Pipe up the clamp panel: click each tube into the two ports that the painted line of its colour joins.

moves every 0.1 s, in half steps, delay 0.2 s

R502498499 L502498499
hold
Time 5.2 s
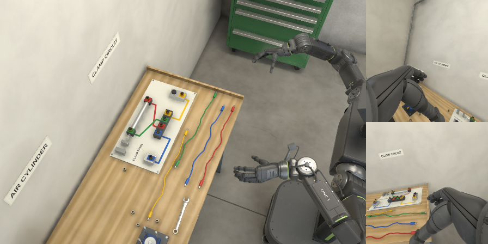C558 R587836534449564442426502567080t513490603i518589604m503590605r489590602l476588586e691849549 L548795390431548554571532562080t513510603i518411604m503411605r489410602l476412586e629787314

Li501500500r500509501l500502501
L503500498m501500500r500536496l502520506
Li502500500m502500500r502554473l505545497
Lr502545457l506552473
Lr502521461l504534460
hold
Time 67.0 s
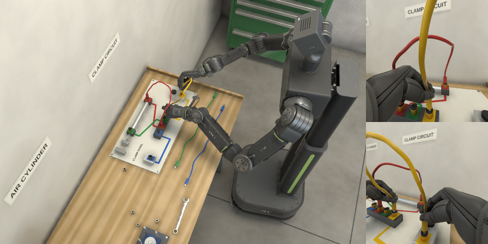C558 R492876533454567442411465530000t512534606i520542605m506546606r492534555l482533549e596859592 L474876506462567564592535519000t513467605i520463604m506455606r492464547l482465543e562869427

Rr500500498l501500498
Rr500500498
Rr500500498l500500498
Rt505537480i494484492m498480489r500500498l500500498 Lt504466481i494513493m497519489
R500514500t505539478i493483491m498479488r500500498 L497514499t504465479m497520488
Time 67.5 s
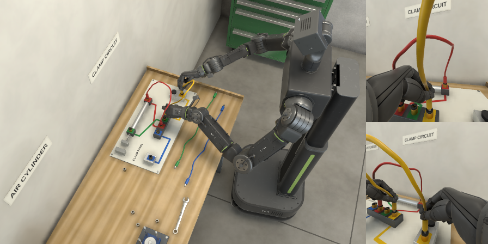C558 R492876533454567442411465530000t512535606i521541605m505547606r492533552l483533547e596859592 L474876506462567564592535519000t513467605i520463604m506455606r492464547l482465543e562869428

R499518498r500500498l500500498 L496520501t505464479i494514492
R497524499r500501498l500501498 L494526502
R494530499t505539478 L494532502
R496530501 L494532502
R496528501t505539478r499501499l500501499 L495532503
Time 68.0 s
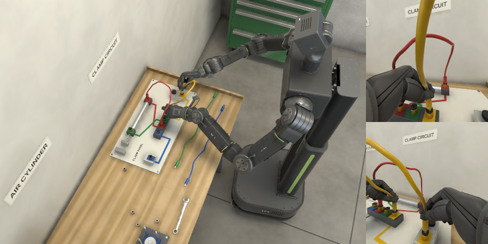C558 R492876533453566442412464530000t513535606i521540605m506547606r492534549l482533544e596860591 L474877506461566564592535519000t513466605i519463604m505455606r492464547l482465543e562869428

R496524501
L497524502
R497522499r500501499l500501500 L497526502
Le499500498
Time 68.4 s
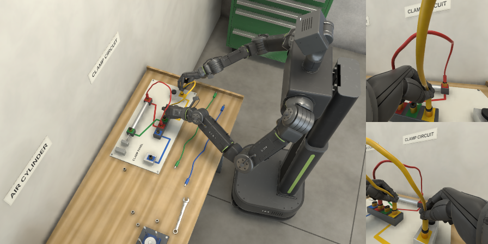C558 R492878533453566442412464530000t513535606i521540605m506547606r491535548l482534543e597860591 L474878506461566564592536519000t513466605i519463604m505455606r492464547l482465543e563870428

hold
Rr500501500
hold
hold
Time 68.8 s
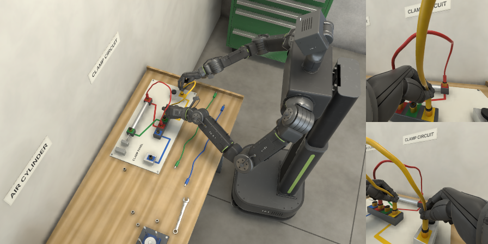C558 R493878533453566442412464530000t513536606i521540605m506547606r492536547l482535543e597861591 L474878506461566564592536519000t513466605i519463604m505455606r492464547l482465543e562869428

R496518501t504535481i494486493m498481490 L497520502t504469482i495511494m498518490
R497514499t502517492i498497498m499492495r500499503l501499503 L497516502t502485492i499501498m499507495r500501503l501501503
R497506499t500495498i500510500m500504498r500498507l501498505 L498506501t500504499i501487502m500494499r500503505l501502505
R499498498t500486499i500516501m500509499r500498505l501498506 L500498500t500512500i501482502m500489500r500501504l501502506
R497494499t499484499i500518501m500509500 L501494497t499516501i501482501m500489501
